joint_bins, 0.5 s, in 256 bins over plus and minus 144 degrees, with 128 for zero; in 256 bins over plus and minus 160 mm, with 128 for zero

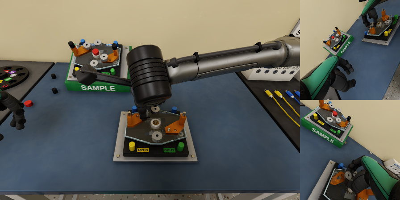R joints 116 43 -98 133 63 -98 111, 441 -98 78, 3 0 -100, 92 -38 3, 20, tips 14 29 124, 24 64 125, 6 63 125, -10 40 58, -21 40 53. L joints 40 67 -11 133 81 -81 10, 428 205 109, 0 0 -100, -77 64 0, 21, tips 15 -28 125, 24 -65 126, 6 -64 126, -10 -40 66, -22 -39 60. Torso joints 183. Base. Head -16 32. Camera 174 -24 383, 69 -23 -68, -26 -96 5

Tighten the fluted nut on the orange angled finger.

128 127 128 128 128 127 129 13 128 128 128 128 129 128 128 129 128 127 130 127 128 128 128 128 128 128 128 128 128 128 57 128 128 128 128 128 128 128 128 128 128 128 128 128 128 128 128 128 128 128 128 128
